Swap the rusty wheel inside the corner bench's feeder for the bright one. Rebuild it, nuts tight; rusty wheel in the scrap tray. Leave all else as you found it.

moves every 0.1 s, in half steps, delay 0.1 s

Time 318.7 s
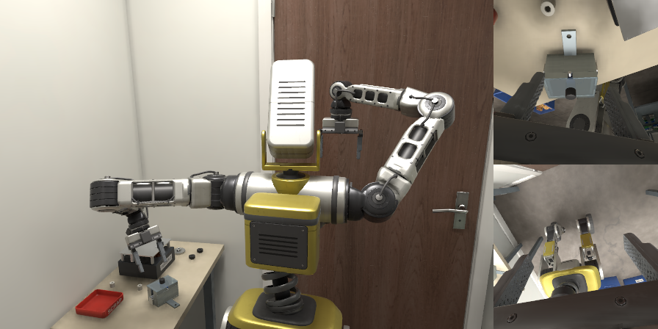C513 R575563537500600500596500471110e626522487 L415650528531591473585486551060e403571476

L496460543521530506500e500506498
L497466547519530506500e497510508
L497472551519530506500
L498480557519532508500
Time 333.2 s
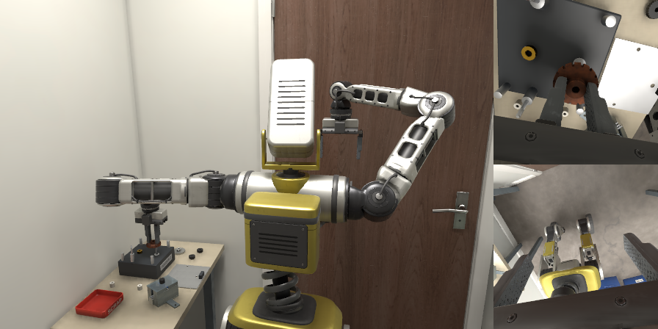C513 R575563537500600500596500471110e626522487 L406647560500600500598500480023e401573492

L451518412500478500500e515490424
L449526409500478500500e519492426
L451528408500478500500e521494432
L451530408500476500500e524498433
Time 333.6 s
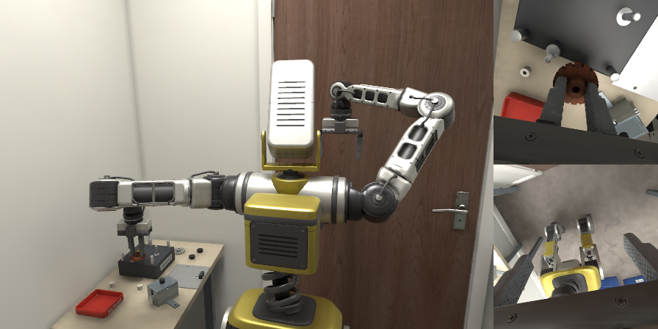C513 R575563537500600500596500471110e626522487 L394652538500600500600500498023e405570472

L451532410500476500500e523500445
L451534412498478500500e523502449
L453534412498478500500e519494464
L456534416500478500500e512470483
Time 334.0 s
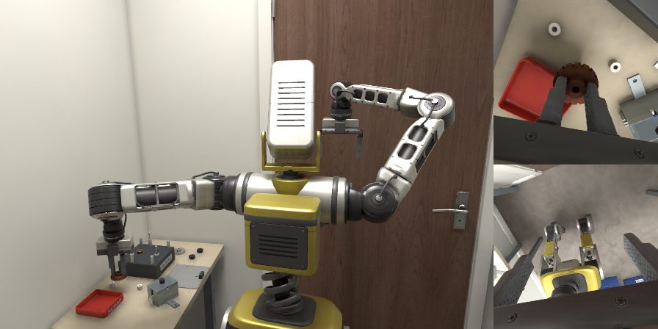C513 R575563537500600500596500471110e626522487 L383659519501600500599499516023e410570461

L458532422500480500500e506462499
L466522441500486502500e501470508
L478514462500490502500e499480508
L490506481e499490506
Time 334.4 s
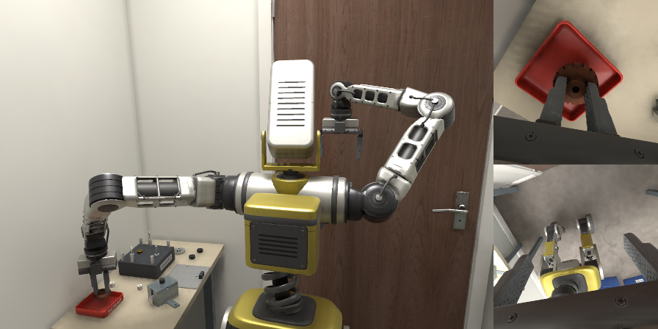C513 R575563537500600500596500471110e626522487 L376664506500600500596500526023e410565461

hold
L500498500
hold
L500502500
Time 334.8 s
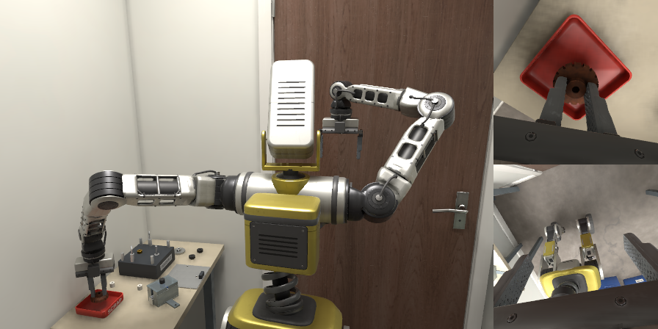C513 R575563537500600500596500471110e626522487 L375665505500600500596500528023e410564462

L500514500e493500513
L500526502e488498523
L500530502e486504525
L500526500e491508515
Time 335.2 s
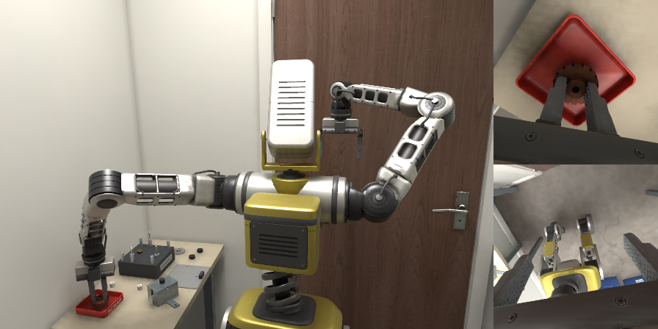C513 R575563537500600500596500471110e626522487 L375670505500600500596500528023e408564466

L500518500e496510504
L500510500500500500511
L500504500
hold
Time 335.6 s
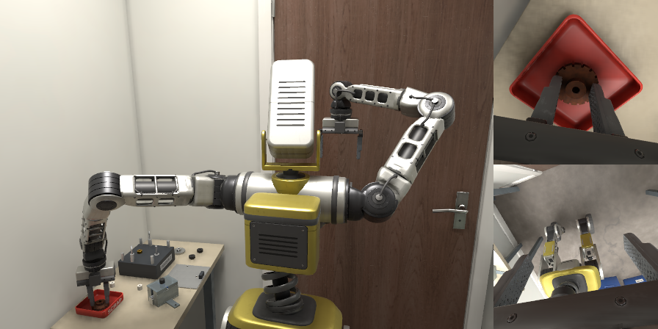C513 R575563537500600500596500471110e626522487 L375673505500600500596500528034e407566466

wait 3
L500494500
L500486500
L500476500
L502466504
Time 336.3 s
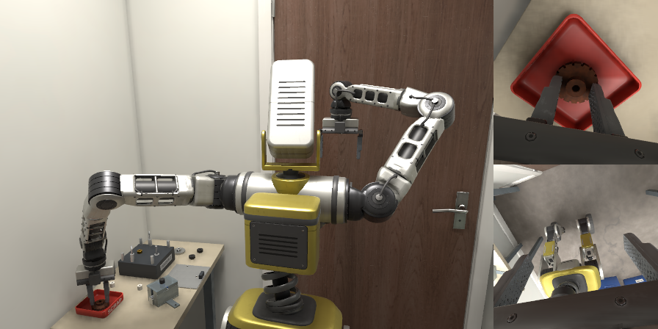C513 R575563537500600500596500471110e626522487 L375671505500600500596500528034e408565466

L510454519
L520444540498500498500
L530436559496500498500e502466518
L535432571496500498500e500468522
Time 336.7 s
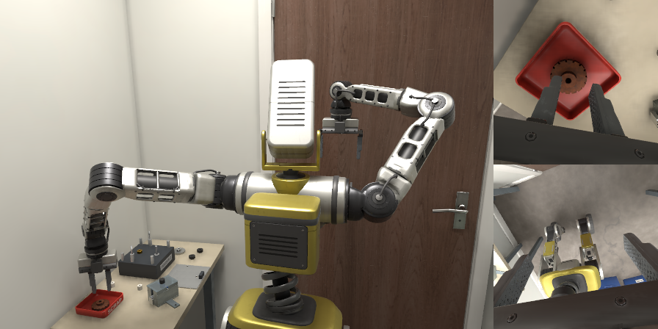C513 R575563537500600500596500471110e626522487 L377661509500600500596500528034e409558466

L538436579496500498500e497470530
L541444584496500498504e492480539
L543456590e487494548
L545464594498500498500e483502554
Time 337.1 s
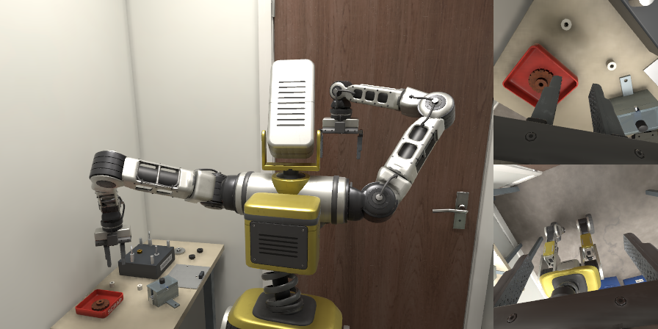C513 R575563537500600500596500471110e626522487 L386647526501600496596500528034e409552473

L548472596496500498500e480512562
L548482598
L546494600498500498500
L546502598496500498500
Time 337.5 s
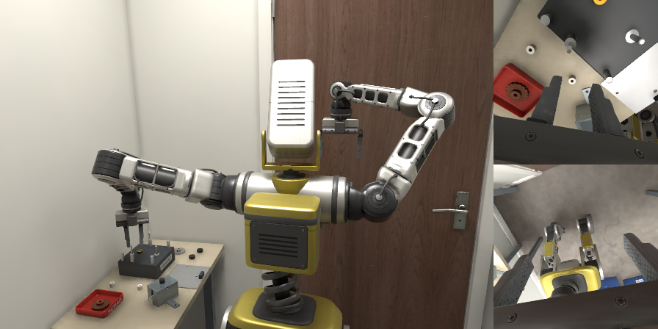C513 R575563537500600500596500471110e626522487 L396641547502600494596500528038e404554487

L548512598
L548522596498500500500
L545532594498500498500
L543540592498500498500
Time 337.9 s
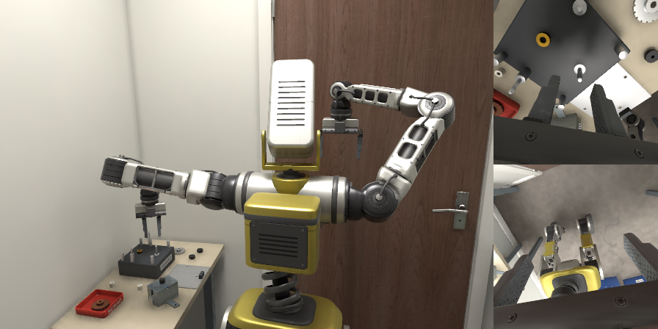C513 R575563537500600500596500471110e626522487 L408644571503600491596500528038e402568511

L543550586496500500500
L540558582496500500500
L536564575
L530564563498500500500
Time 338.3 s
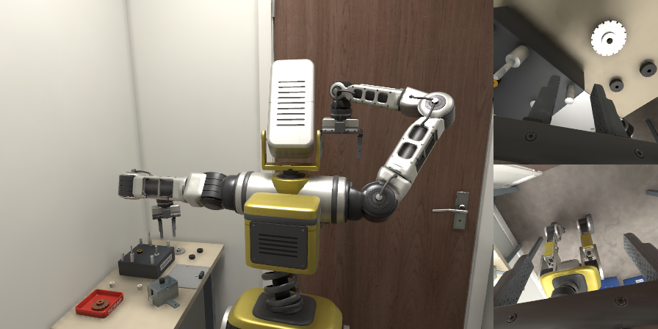C513 R575563537500600500596500471110e626522487 L416654588503599488596500528038e406581525

L523554546
L515538531
L506520516
hold
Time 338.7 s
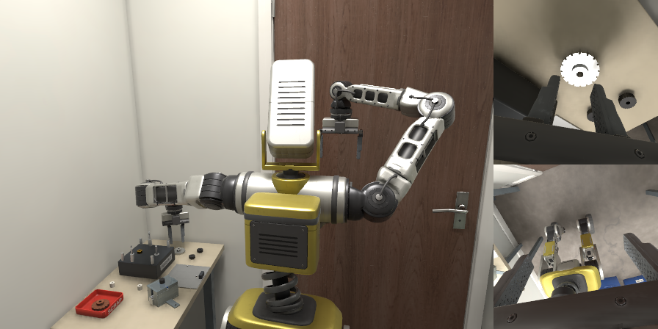C513 R575563537500600500596500471110e626522487 L422666599504599486596500528038e415592538

hold
hold
L502518498500500498500
L504536498
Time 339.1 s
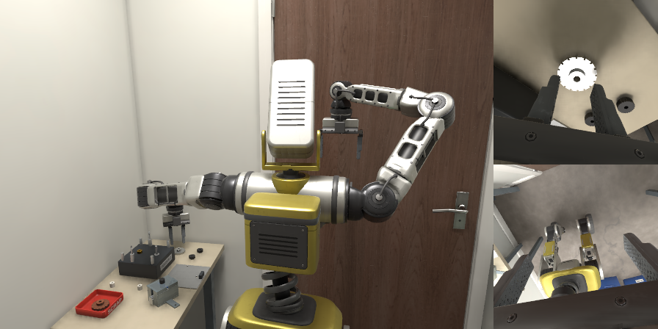C513 R575563537500600500596500471110e626522487 L422667599504599487596500528038e415592537

L504536496e505506506
L502524498
hold
L500502498
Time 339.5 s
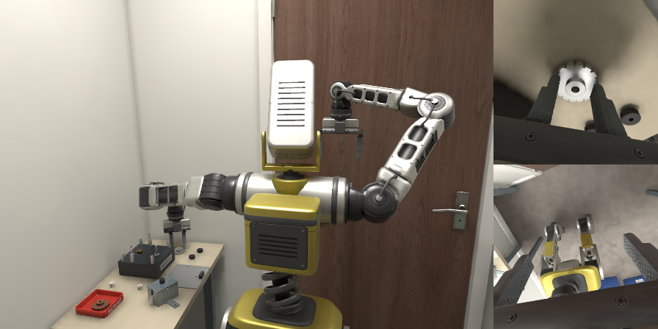C513 R575563537500600500596500471110e626522487 L422673599504599487596500528038e416594539

hold
L500500500
L500500500500500500462
hold
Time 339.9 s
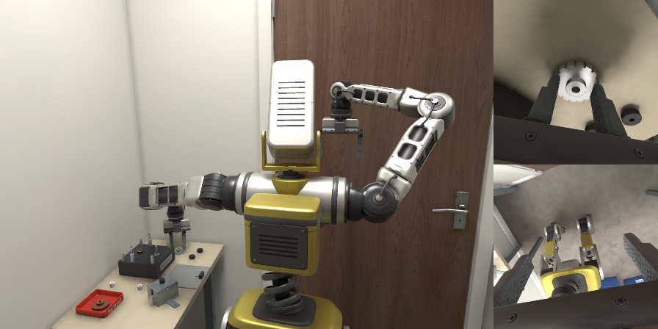C513 R575563537500600500596500471110e626522487 L422674599504599487596500528038e416594538

hold
hold
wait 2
L500488500
L500474500500502500500
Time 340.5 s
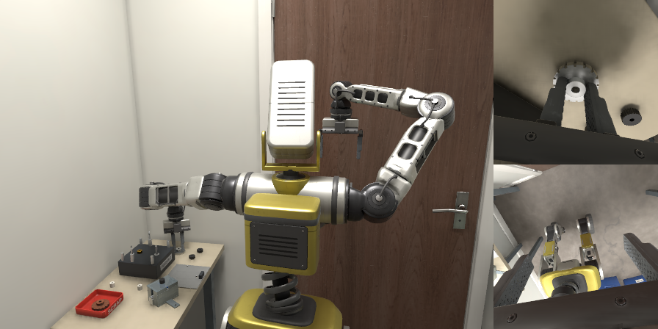C513 R575563537500600500596500471110e626522487 L422673598504599486596500528023e415593538

L498452496500508500500
L495434490500516500500
L490418479500522500500
L486412463500526500500
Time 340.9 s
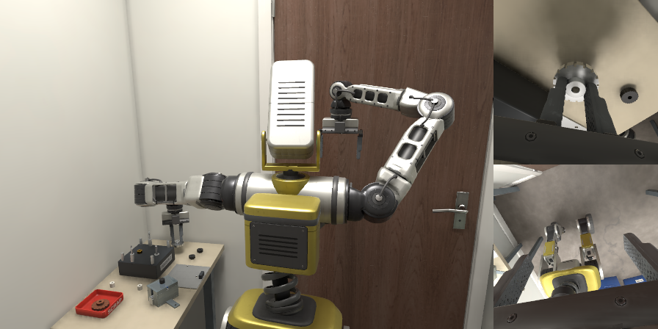C513 R575563537500600500596500471110e626522487 L421662597503599486598500520023e413590536

L479418448500528500500
L473430434500528500500
L468450421500528498500
L465472413498528498500
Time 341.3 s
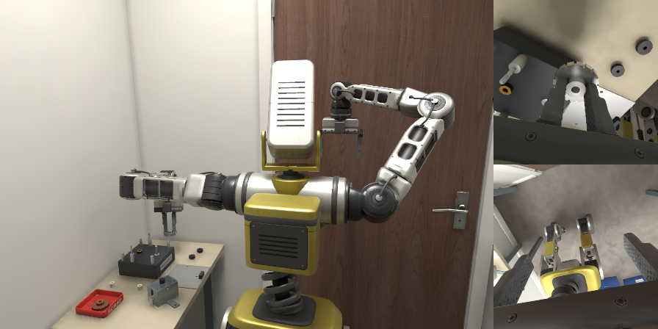C513 R575563537500600500596500471110e626522487 L415644582499599487600500496023e404575519

L465496413498526500500
L470512423498522500500
L478520444498518500500
L487520467500512500500
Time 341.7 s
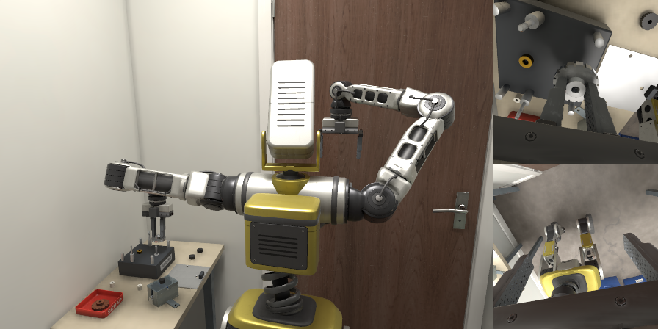C513 R575563537500600500596500471110e626522487 L409645567497599486598500480023e402567508

L495512486500506500500
hold
L500500500
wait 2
L498502500
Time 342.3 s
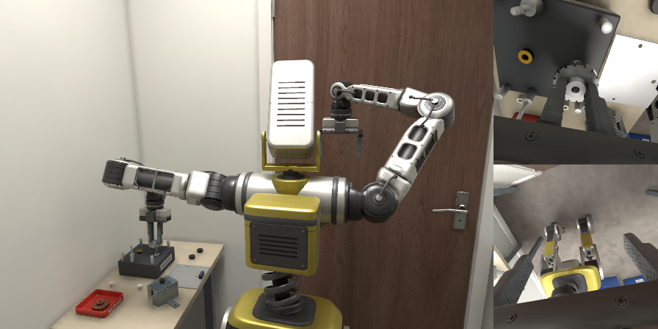C513 R575563537500600500596500471110e626522487 L408647564497599486597500476023e402564506

L498506500
L500510500
L500512500
L500508500
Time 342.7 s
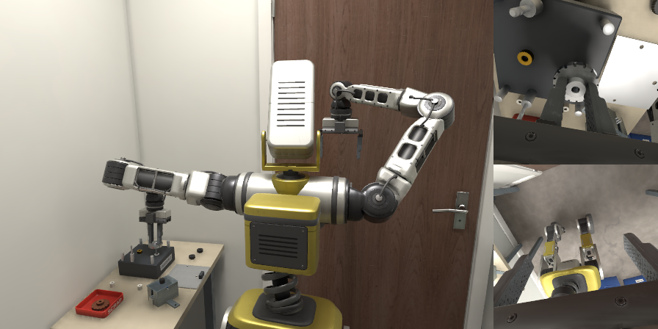C513 R575563537500600500596500471110e626522487 L408649564497599486597500476023e402565506

hold
hold
L500510500
L500522500
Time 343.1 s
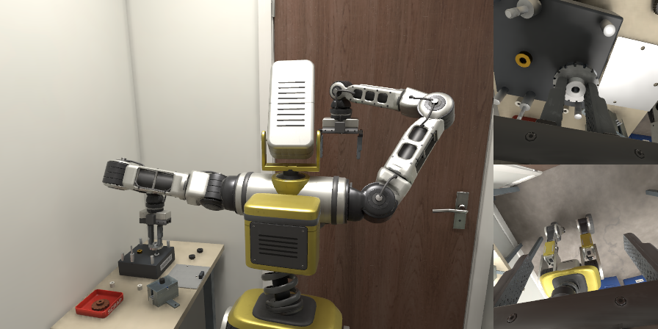C513 R575563537500600500596500471110e626522487 L408650564497599486597500476023e402565506

L500530500
L500530500
L500522500
L500512500
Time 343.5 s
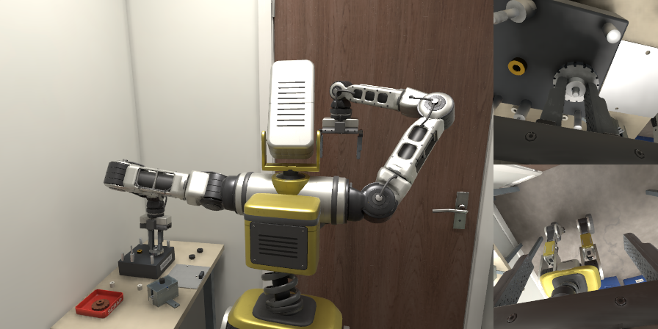C513 R575563537500600500596500471110e626522487 L408656564497599486597500476023e402567509

hold
hold
hold
L500502500500500500511
hold
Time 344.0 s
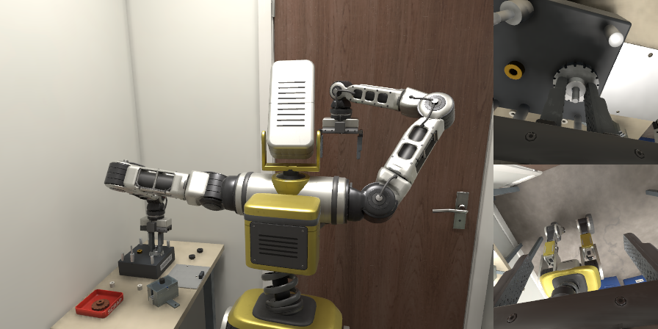C513 R575563537500600500596500471110e626522487 L408658564497599486597500476023e402567509

hold
L500500500
L500494500
L500486502
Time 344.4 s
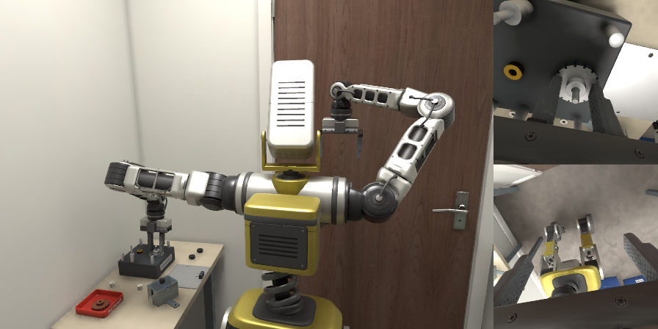C513 R575563537500600500596500471110e626522487 L408657564497599486597500476034e402567509

L500474504
L503464506
L489462507502500500500
L463470510508500497500
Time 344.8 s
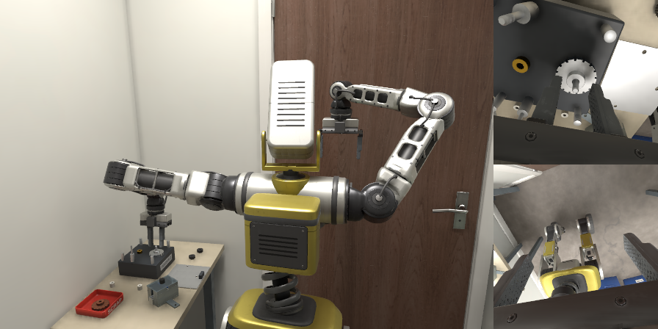C513 R575563537500600500596500471110e626522487 L407650565497599487597500476034e402565507

L441490512514500497500e498494478
L431512513516500496500e497506488
L437524512514500497495
L453522509510500497500
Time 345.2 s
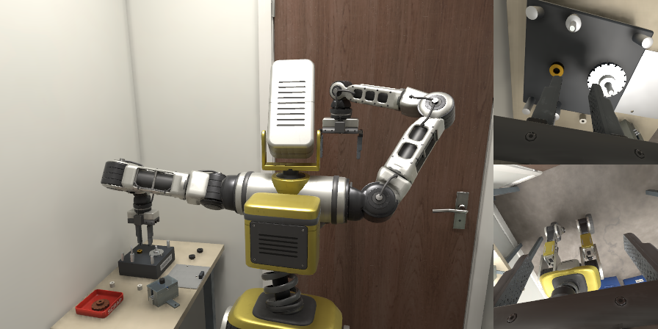C513 R575563537500600500596500471110e626522487 L395651568499600496597500476032e402565504

L472514505506500499500
hold
L498500500
hold
L500500500
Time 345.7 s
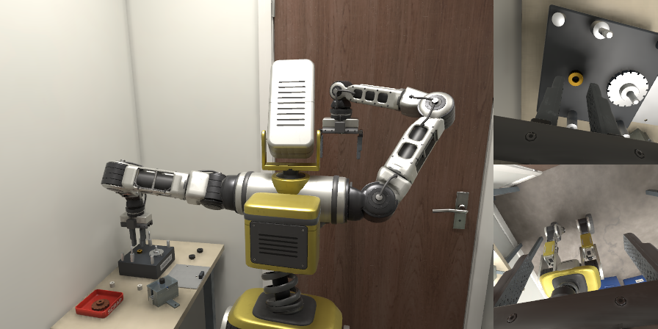C513 R575563537500600500596500471110e626522487 L390653569500600500597500476029e402566505

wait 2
L500520500
L502538500
L502536500
L500522500
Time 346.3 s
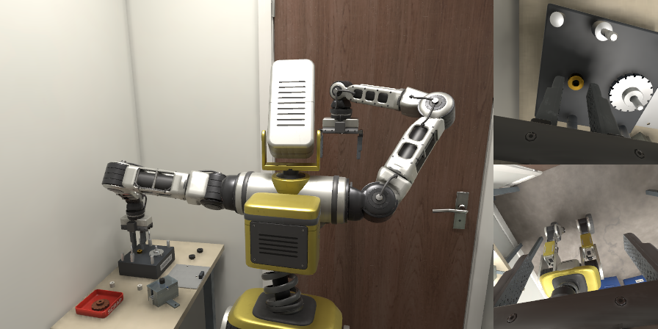C513 R575563537500600500596500471110e626522487 L390658569500600500597500476029e402568507

L500510500
hold
hold
hold
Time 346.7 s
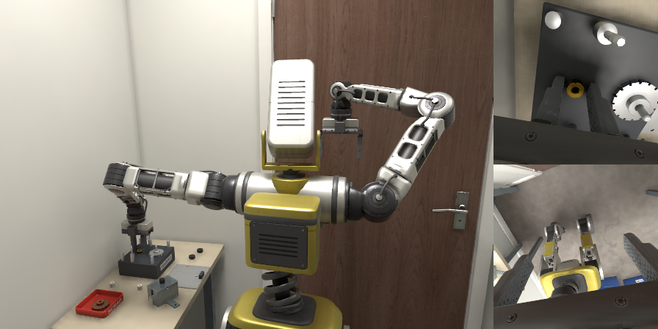C513 R575563537500600500596500471110e626522487 L390660569500600500597500476029e402568508

L500500500500500500471
hold
hold
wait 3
L500488500
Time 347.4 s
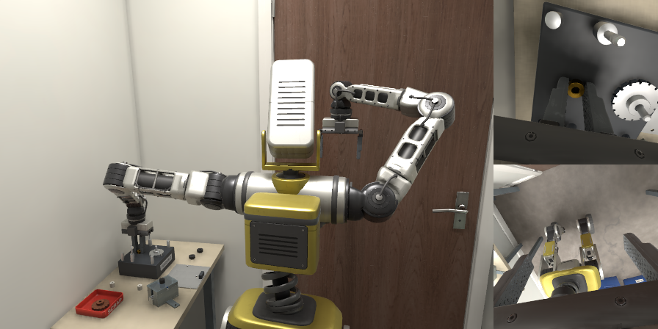C513 R575563537500600500596500471110e626522487 L390660569500600500597500476019e402568508

L504474500
L524464496
L545458488
L561456484
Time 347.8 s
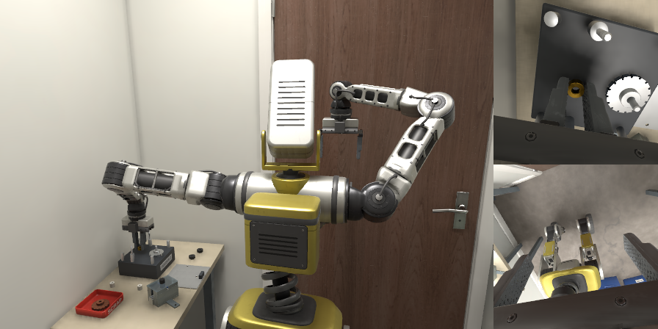C513 R575563537500600500596500471110e626522487 L392656568500600500597500476019e402566505

L567458483
L557472486
L539486490
L520496494
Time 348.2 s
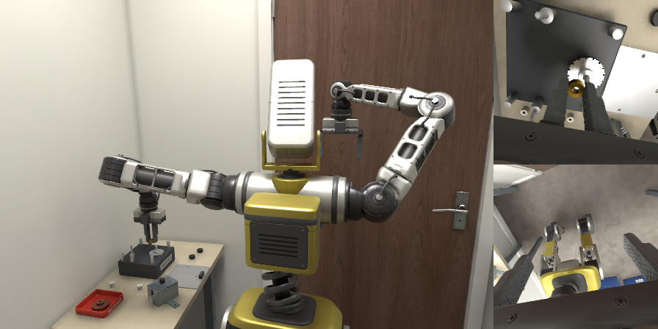C513 R575563537500600500596500471110e626522487 L406647565500600500597500476019e402561500

hold
hold
hold
L500510502
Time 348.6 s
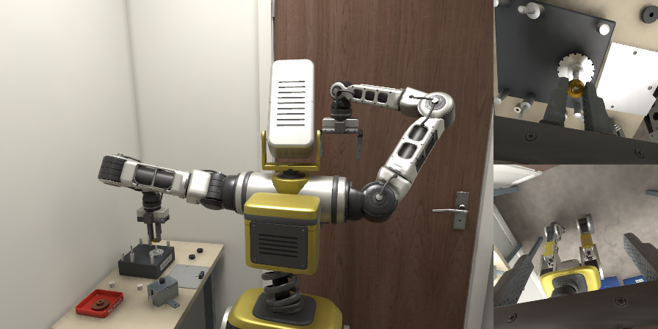C513 R575563537500600500596500471110e626522487 L408647564500600500597500476019e402560499

L500518502
L500520502
L500518500
L500516500
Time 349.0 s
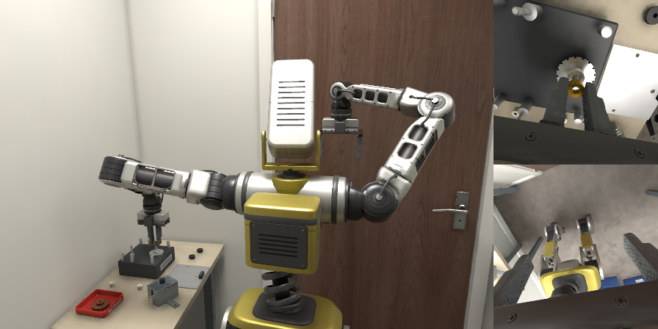C513 R575563537500600500596500471110e626522487 L408651564500600500597500476019e402561501

L500514500
hold
hold
hold
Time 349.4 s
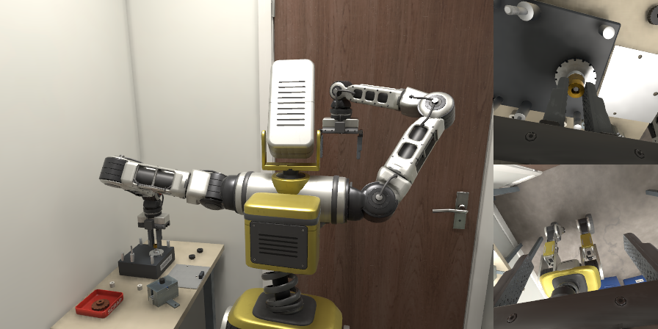C513 R575563537500600500596500471110e626522487 L408653564500600500597500476019e402562502

L500510500
L500518500
L500518500e498512504
L500510502
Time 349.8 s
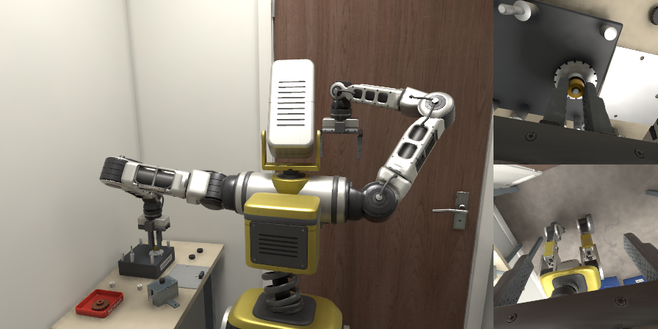C513 R575563537500600500596500471110e626522487 L408655564500600500597500476019e402563503

L500504502
L500502500
hold
hold
L500502500500500500514
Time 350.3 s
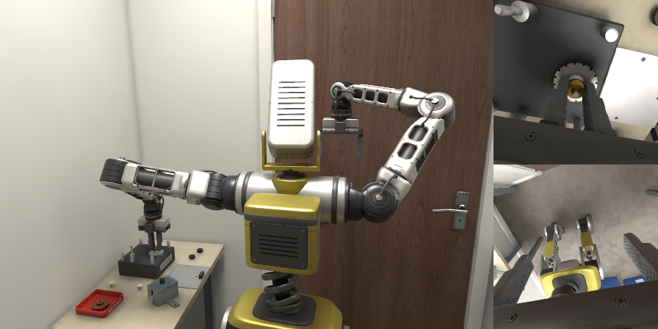C513 R575563537500600500596500471110e626522487 L408656564500600500597500476018e402563503

hold
hold
hold
L500496500
L500490500
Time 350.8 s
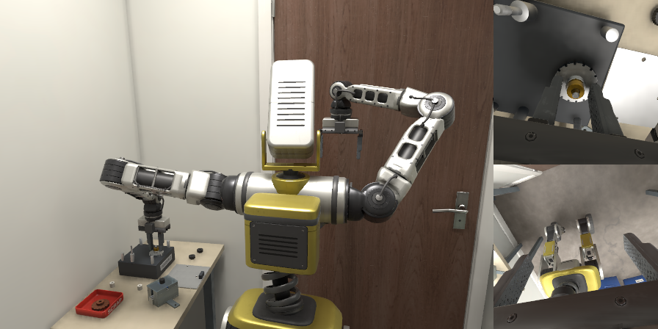C513 R575563537500600500596500471110e626522487 L408656564500600500597500476032e402563503

L500482500
L500474500
L514470495
L535468487
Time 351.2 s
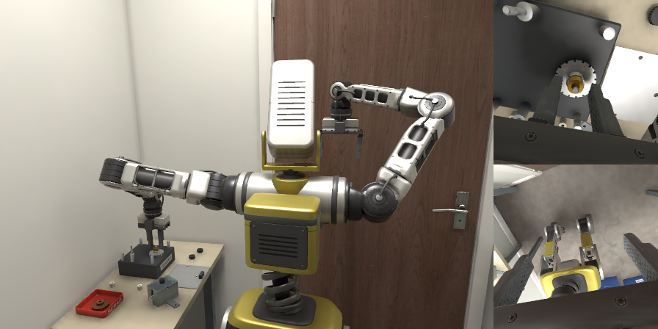C513 R575563537500600500596500471110e626522487 L408651564500600500597500476032e402562501

L560482476
L579502468
L589522463500498500491
L589532463e497510510
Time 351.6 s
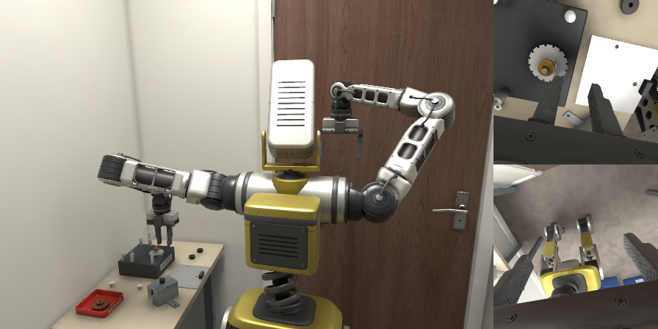C513 R575563537500600500596500471110e626522487 L420649559500600500597500476032e402559499

L587538465500498498500
L585542467
L581546468
L573548471500498500500
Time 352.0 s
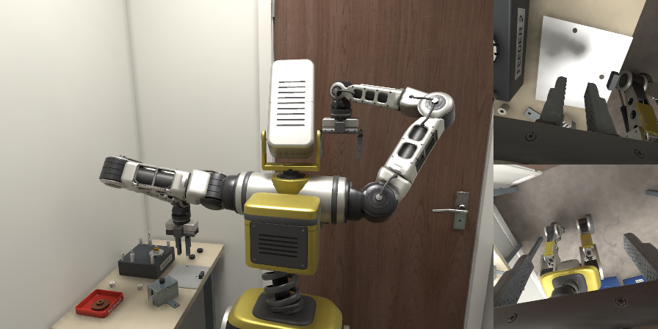C513 R575563537500600500596500471110e626522487 L442658551500600500597500477023e402565506

L558542476
L538532482
L521522490
L510510497
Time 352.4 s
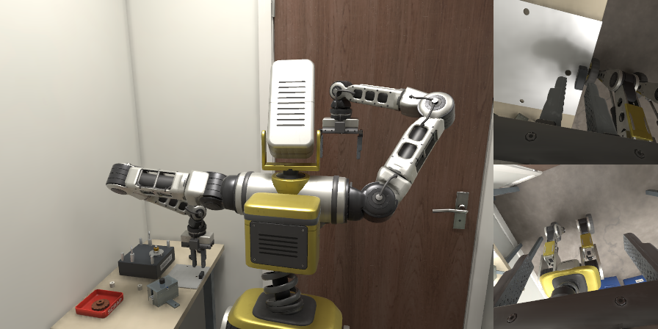C513 R575563537500600500596500471110e626522487 L453666546500600500598500478023e403571514

hold
hold
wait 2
L500520500
L500536498
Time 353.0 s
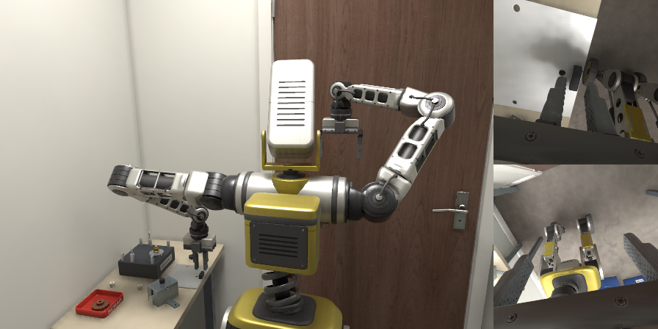C513 R575563537500600500596500471110e626522487 L453667546500600500598500478023e403572515

L500534498
L500524500
hold
hold
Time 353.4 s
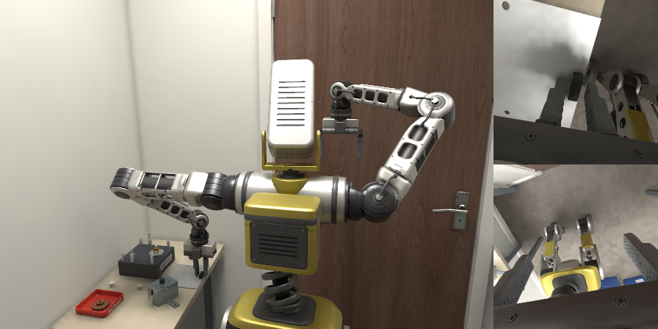C513 R575563537500600500596500471110e626522487 L453674546500600500598500478023e403575517

L500500500
hold
L500500500500500500477
hold
hold
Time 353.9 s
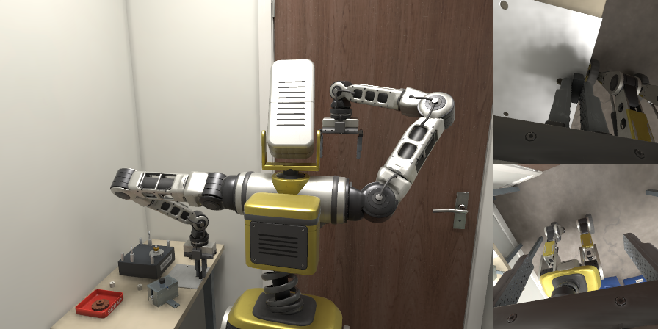C513 R575563537500600500596500471110e626522487 L453674546500600500598500478011e403575517

hold
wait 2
L500488500
L500474500
L496452502
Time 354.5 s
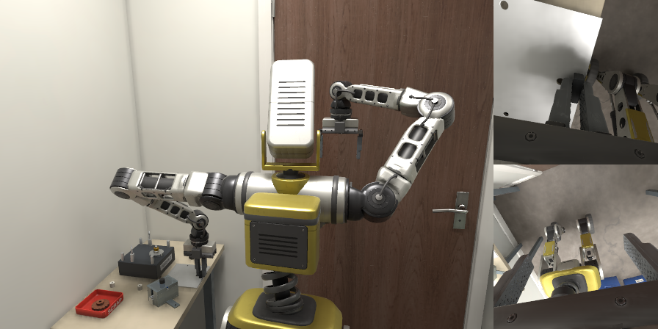C513 R575563537500600500596500471110e626522487 L453672546500600500598500478012e403574516

L490432503498500502500
L483416508498500504500
L475408511e497460446
L463410516498502504500e496466442
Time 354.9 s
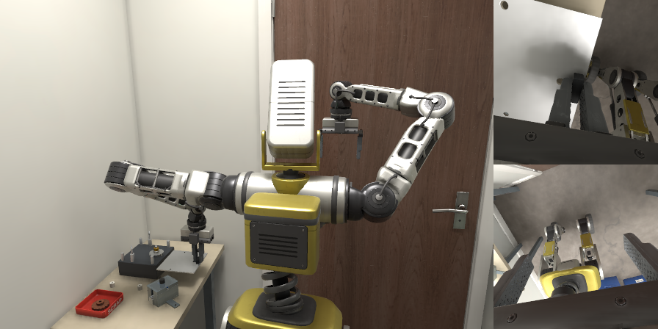C513 R575563537500600500596500471110e626522487 L451657547499600499598501478012e402567510

L450418519498502504500
L434432527498502504500
L423448532498502504500
L413470537498502504500
